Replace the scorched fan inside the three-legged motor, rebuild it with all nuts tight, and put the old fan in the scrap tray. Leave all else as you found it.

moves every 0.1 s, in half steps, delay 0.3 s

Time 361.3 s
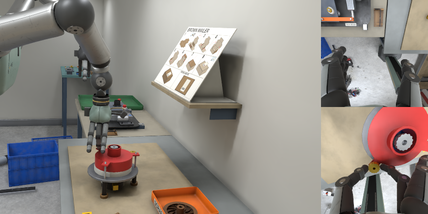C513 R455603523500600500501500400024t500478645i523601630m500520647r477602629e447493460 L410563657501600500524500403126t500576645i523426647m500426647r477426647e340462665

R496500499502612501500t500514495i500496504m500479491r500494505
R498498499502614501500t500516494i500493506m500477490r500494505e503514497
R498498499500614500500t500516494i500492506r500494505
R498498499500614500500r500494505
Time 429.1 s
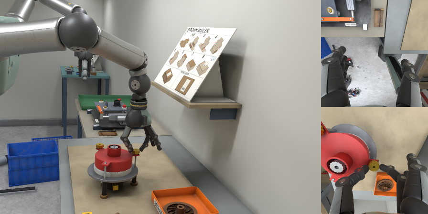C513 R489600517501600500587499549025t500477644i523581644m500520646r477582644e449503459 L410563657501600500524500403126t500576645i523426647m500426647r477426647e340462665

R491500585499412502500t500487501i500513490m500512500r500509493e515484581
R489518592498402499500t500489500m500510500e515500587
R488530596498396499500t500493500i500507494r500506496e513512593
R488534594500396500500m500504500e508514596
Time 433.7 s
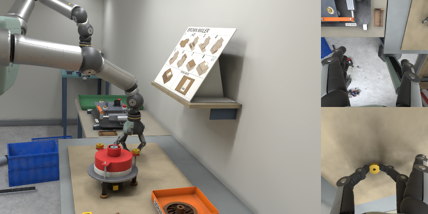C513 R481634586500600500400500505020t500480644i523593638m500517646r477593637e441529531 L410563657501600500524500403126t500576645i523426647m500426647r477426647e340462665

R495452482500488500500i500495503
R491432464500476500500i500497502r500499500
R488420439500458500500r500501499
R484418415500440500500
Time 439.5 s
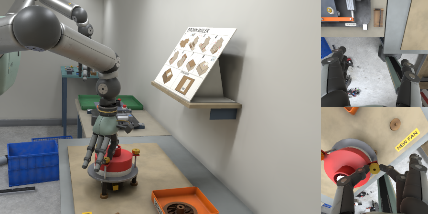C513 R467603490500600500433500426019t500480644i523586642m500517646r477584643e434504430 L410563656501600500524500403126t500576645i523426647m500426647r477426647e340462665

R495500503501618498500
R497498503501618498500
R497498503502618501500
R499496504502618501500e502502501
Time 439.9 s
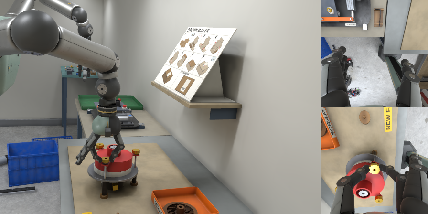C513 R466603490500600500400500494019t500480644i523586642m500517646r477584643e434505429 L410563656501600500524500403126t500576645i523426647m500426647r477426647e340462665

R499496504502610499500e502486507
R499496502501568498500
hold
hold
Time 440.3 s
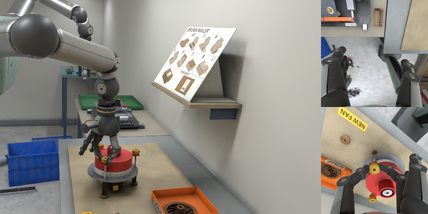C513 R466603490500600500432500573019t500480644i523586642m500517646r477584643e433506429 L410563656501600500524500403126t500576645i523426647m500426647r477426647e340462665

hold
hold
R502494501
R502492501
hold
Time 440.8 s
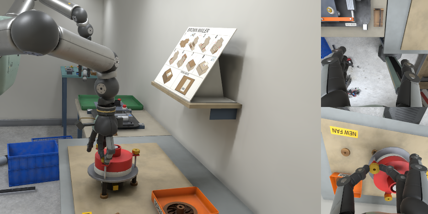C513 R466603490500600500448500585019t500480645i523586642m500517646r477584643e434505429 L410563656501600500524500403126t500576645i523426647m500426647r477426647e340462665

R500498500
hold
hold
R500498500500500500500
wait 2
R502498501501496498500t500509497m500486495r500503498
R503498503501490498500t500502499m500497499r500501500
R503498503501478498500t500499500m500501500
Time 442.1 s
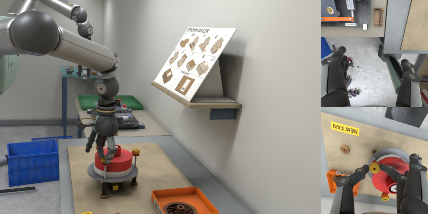C513 R467603491500600500429500571024t500478645i523586642m500520646r477585643e434505430 L410563656501600500524500403126t500576645i523426647m500426647r477426647e340462665

R497498497498384499500
R497500495500384500500t500499500m500501500e501490504
R499498498500384500500i500503498r500505497
R498498499498386499500i500504497r500507496
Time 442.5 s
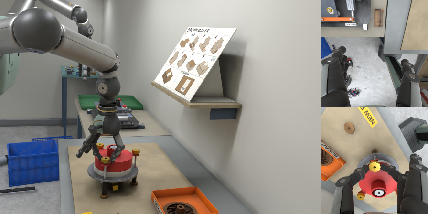C513 R467603491500600500400500506027t500476645i523588640m500521646r477584643e434504430 L410563657501600500524500403126t500576645i523426647m500426647r477426647e340462665

R498500499498386499500i500507495e502488507
R498498499498386499500i500508494r500506496
R498498499500384500500t500499500i500508494m500501500r500511492
R499498498500384500500e502486509
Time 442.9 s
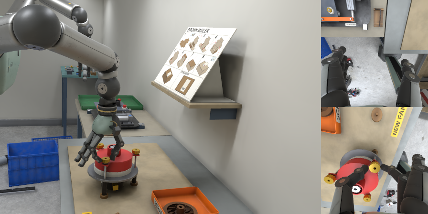C513 R467603491500600500439500421028t500476645i523594636m500522646r477588640e434501431 L410563656501600500524500403126t500576645i523426647m500426647r477426647e340462665

R499498498498386499500i500503497r500508494
R498498499498384499500i500503497e503504503
R498500499498386499500i500504497r500504496
R500500500500384500500r500503497
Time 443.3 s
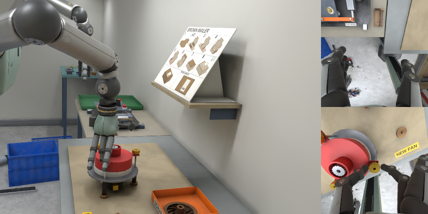C513 R467603491501600500521500402030t500475645i523599633m500523646r477598633e434498432 L410563656501600500524500403126t500576645i523426647m500426647r477426647e340462665

R498498499500394500500r500503497
R498498499500432500500
hold
hold
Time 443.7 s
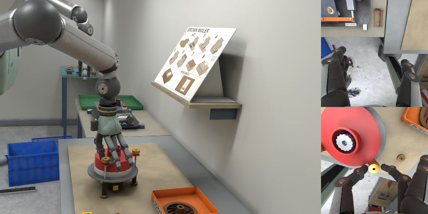C513 R467603491501600500581500442030t500475645i523602630m500523646r477602630e434499432 L410563657501600500524500403126t500576645i523426647m500426647r477426647e340462665

hold
R496498499500504500500t500503500m500497500
R497498497500508500500t500505500m500496500
R497500497500518500500
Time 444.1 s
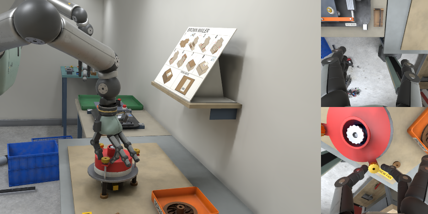C513 R467603491500600501587500450030t500475645i523603629m500523646r477603629e434499432 L410563657501600500524500403126t500576645i523426647m500426647r477426647e340462665

R496500499500530500500t500499500m500496500
R496498499500564500500t500499500m500496501
R497500497500598500500t500503499m500497499e502504501
R497500497502612501500t500510497i500496504m500488495r500496503
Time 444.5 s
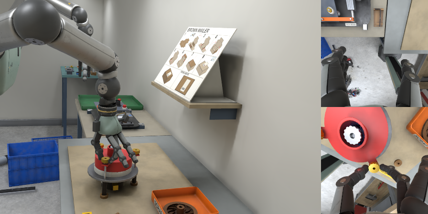C513 R467603490500600500579500439024t500478645i523603629m500519646r477603629e434500431 L410563657501600500524500403126t500576645i523426647m500426647r477426647e340462665

R496498499502616499500t500516495i500494505m500480491r500494505
R496498499501618498500t500517494i500494505m500478490r500494505
R498498499500618500500t500517494i500494505r500494505e504506501
R498498499502616501500i500494505r500494505
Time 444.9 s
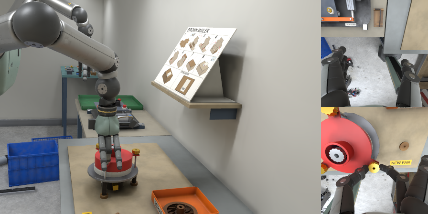C513 R466603490500600501513501401021t500479645i523600632m500517646r477600631e433502430 L410563657501600500524500403126t500576645i523426647m500426647r477426647e340462665

R498498499502616501500i500494505r500493505
R496498499500616500500i500494504r500493504e502508499
R496498499500616500500r500493504
R498498499500618500500i500497502r500493504e502508499
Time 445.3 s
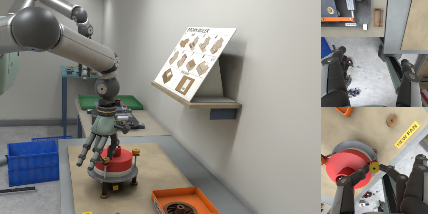C513 R466603490500600500431501427020t500480645i523593637m500517646r477592637e434504430 L410563657501600500524500403126t500576645i523426647m500426647r477426647e340462665

R498498499502618499500i500496502r500493504
R498498499502616499500r500493504e501504502
R498498499502616501500i500497502r500494503
R498498499502618501500i500496502
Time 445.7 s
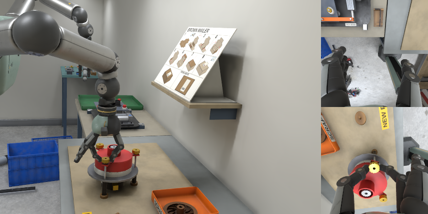C513 R466603491500600500400500506020t500480645i523588640m500517646r477584642e434506429 L410563657501600500524500403126t500576645i523426647m500426647r477426647e340462665

R498498499500610500500e504492507
R498498499500566500500
R498498499500524500500i500498501m500478491
Ri500497501
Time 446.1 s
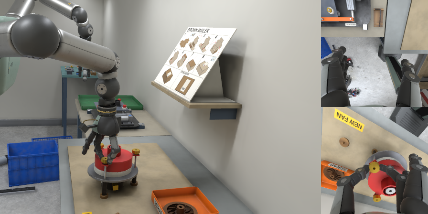C513 R466603491500600500439500579020t500480645i523583643m500517646r477578645e434506429 L410563656501600500524500403126t500576645i523426647m500426647r477426647e340462665

hold
Rt500512496i500499500m500483494
R496498499500496500500t500504499i500501500m500494498
R496498499500490500500t500499500i500502499m500500499
R496498499500480500500m500501500
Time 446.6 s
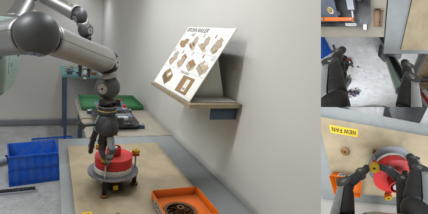C513 R466603491500600500448500585020t500480645i523579645m500518646r477578645e434506430 L410563656501600500524500403126t500576645i523426647m500426647r477426647e340462665

R496498499500464500500t500499500e501490502
R498498499500430500500m500501500
R498498499498400499500t500498500m500502500
R498500499498390499500t500498499e503490505
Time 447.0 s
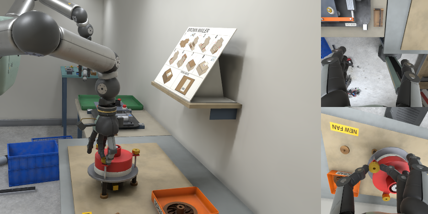C513 R466603491500600500435500576024t500478645i523581644m500520646r477578645e434505430 L410563656501600500524500403126t500576645i523426647m500426647r477426647e340462665

R498500499500386500500
R498498499500386500500
R497498497498386499500i500509495m500501500r500511494e501488504
R499498498498384499500i500516491r500514492
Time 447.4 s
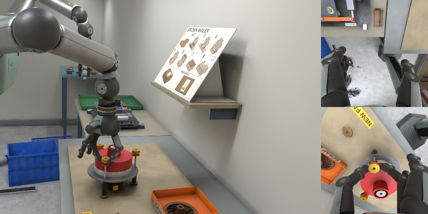C513 R466603491500600500401500517027t500476645i523581644m500521646r477578645e434503430 L410563657501600500524500403126t500576645i523426647m500426647r477426647e340462665

R498498499500384500500i500516490m500501500r500516490
R498498499500384500500i500512491r500513491e501490504
R499500498498384499500i500507494r500510493
R500498500498386499500r500507494
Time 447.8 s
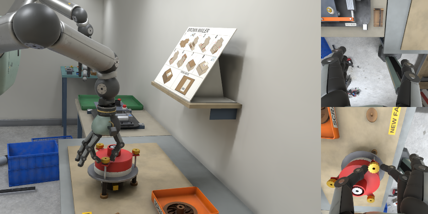C513 R466603490500600500423500436029t500475644i523592637m500522646r477589639e434501431 L410563656501600500524500403126t500576645i523426647m500426647r477426647e340462665

R498498499500386500500e501502502
R498498499500386500500i500502499r500501499
R499500498500388500500r500504496
R498500499498384499500r500504496
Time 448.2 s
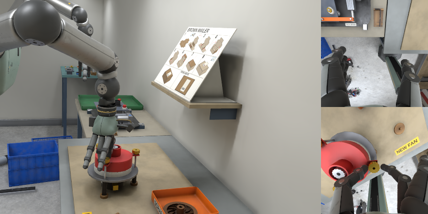C513 R466603490500600500501500400029t500475644i523601630m500522646r477601631e434500431 L410563657501600500524500403126t500576645i523426647m500426647r477426647e340462665

R498498499498392499500
R500498500500434500500r500502498
R498498499500476500500i500502498
R498498499500496500500r500502498
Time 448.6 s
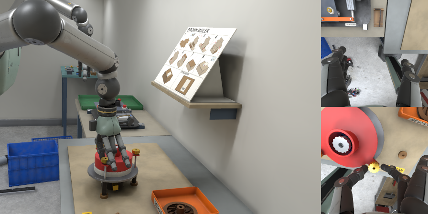C513 R466603490500600500581500442029t500475644i523601630m500522646r477599632e434499432 L410563656501600500524500403126t500576645i523426647m500426647r477426647e340462665

R498498499
hold
Ri500502498m500499500r500505495
R496498499500504500500t500504500m500495500
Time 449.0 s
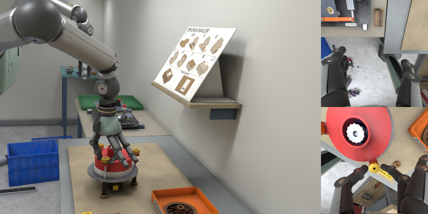C513 R467603491500600500587500451029t500475644i523601631m500522646r477597634e434499432 L410563657501600500524500403126t500576645i523426647m500426647r477426647e340462665

R496498499500510500500
R499500498500518500500t500503501i500502498m500495500
R499500498500530500500t500504501m500501500e501496502
R496498499500564500500t500502499m500495498r500504496
R496498499501598498500t500508497i500499500m500486495r500502498
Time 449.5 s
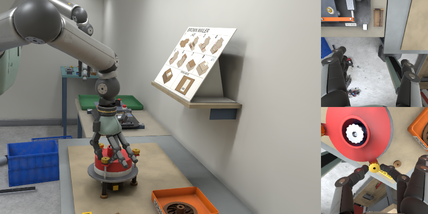C513 R466603490500600500585500447024t500478644i523601631m500520647r477598633e434499432 L410563657501600500524500403126t500576645i523426647m500426647r477426647e340462665

R498500499502612499500t500514494i500496503m500477490r500499501
R498500499502614499500t500515494i500494505m500477490r500496503e501512496
R498498499502616501500t500515494i500495504m500477490r500495504
R498498499502618501500i500497502m500478491r500495504e502506501
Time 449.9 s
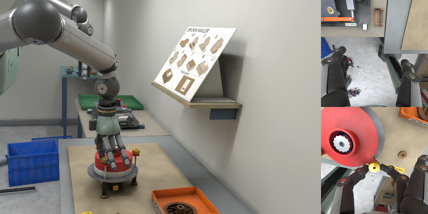C513 R466603490501600500544500410021t500479645i523598633m500518646r477597634e434501431 L410563657501600500524500403126t500576645i523426647m500426647r477426647e340462665

R498498499500618500500i500497502r500495503
R498498499500616500500r500497502
R498498499502616499500i500497502r500497502
R499498498502614499500r500496502e500504500
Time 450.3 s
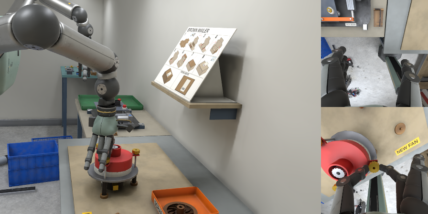C513 R466603490500600500459500409020t500479644i523591639m500517646r477592638e434503430 L410563657501600500524500403126t500576645i523426647m500426647r477426647e340462665

R499498498502616501500
R498498499500616500500
R498500499500616500500r500496502
R497498497502616501500e501504502
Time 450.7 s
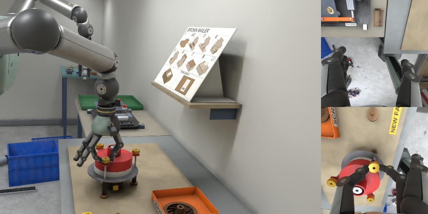C513 R466603491500600500401500484020t500479644i523588641m500517646r477586642e434505430 L410563657501600500524500403126t500576645i523426647m500426647r477426647e340462665

R497498497502616499500i500499500r500495502
R496500499501606498500
R496498499500568500500i500498501r500497501
R497498497i500496502r500498501
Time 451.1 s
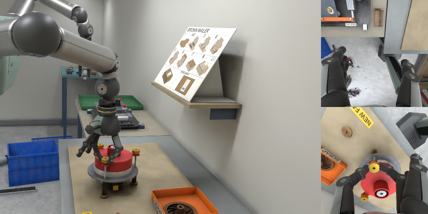C513 R466603491500600500418500557020t500479644i523587641m500517646r477582643e434506429 L410563657501600500524500403126t500576645i523426647m500426647r477426647e340462665

hold
hold
R496498499500496500500t500508497i500499500m500488496
R496498499500490500500t500501500i500502499m500499500r500501500
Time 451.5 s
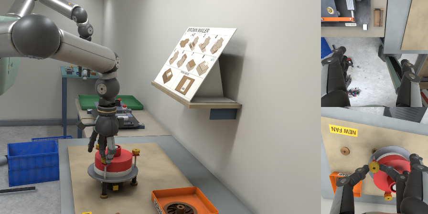C513 R466603491501600500448500585020t500479644i523583643m500517646r477578645e434507429 L410563657501600500524500403126t500576645i523426647m500426647r477426647e340462665

R496500499500478500500t500499500m500501500
R496500499500462500500
R496498499498430499500t500499500m500500499e503492505
R496498499498400499500m500500499
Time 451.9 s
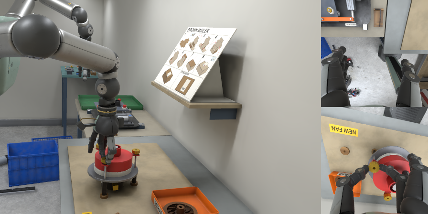C513 R466603491500600500444500583022t500478645i523583643m500518646r477579645e434507429 L410563657501600500524500403126t500576645i523426647m500426647r477426647e340462665

R498498499500386500500t500499500m500501500
R498500499500384500500t500499499e502488507
R498498499498386499500t500499499
R498498499498386499500
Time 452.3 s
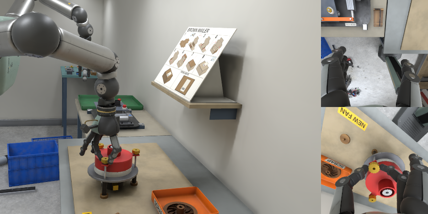C513 R466603491500600500407500538025t500477645i523585642m500519646r477579645e434506429 L410563656501600500524500403126t500576645i523426647m500426647r477426647e340462665

R499500498498384499500i500506496m500502500r500507496
R499498498498384499500t500500501i500509495r500511494e501486504
R499498498500386500500i500512492m500502500r500516490
R498498499500386500500i500510492r500513491
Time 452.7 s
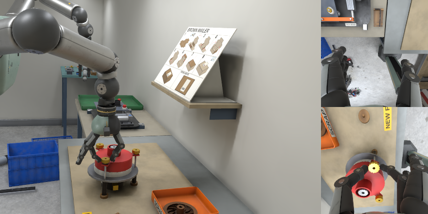C513 R466603491500600500411500454027t500476644i523585642m500520646r477579645e434504430 L410563657501600500524500403126t500576645i523426647m500426647r477426647e340462665

R498498499498384499500i500508494r500511492
R498498499498384499500i500506495m500501500r500508494e504486509
R500498500498386499500r500505496
R500498500498386499500r500502498
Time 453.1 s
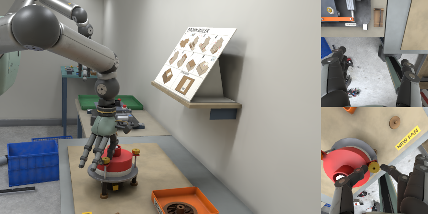C513 R466603490500600500478500402029t500476645i523597634m500522646r477595635e434502430 L410563656501600500524500403126t500576645i523426647m500426647r477426647e340462665

R498500499500384500500e502490507
R498500499499392502500r500501499
R498498499500432500500r500503497
hold
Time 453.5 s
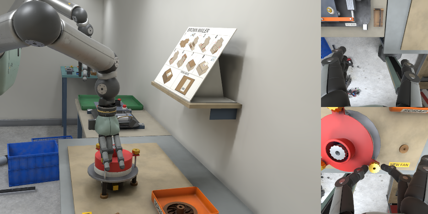C513 R466603491501600500569500427029t500476645i523602629m500523646r477601631e434499431 L410563657501600500524500403126t500576645i523426647m500426647r477426647e340462665

Rr500503497
R498498499500500500500
hold
Rt500502500m500499500r500502498
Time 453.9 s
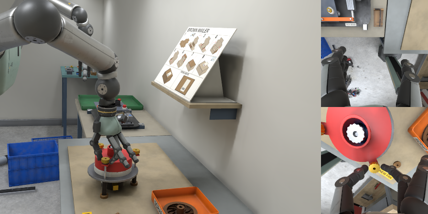C513 R466603491500600500587500451029t500476645i523602629m500523646r477601631e434499432 L410563656501600500524500403126t500576645i523426647m500426647r477426647e340462665

R498498499500504500500t500505500m500496500
R498498499500510500500
R499500498500518500500t500505500m500496500
R499498498500530500500t500499500m500496500
R499498498500564500500t500504499m500495499e502504501
R499500498500598500500t500510496i500497502m500486495r500499500
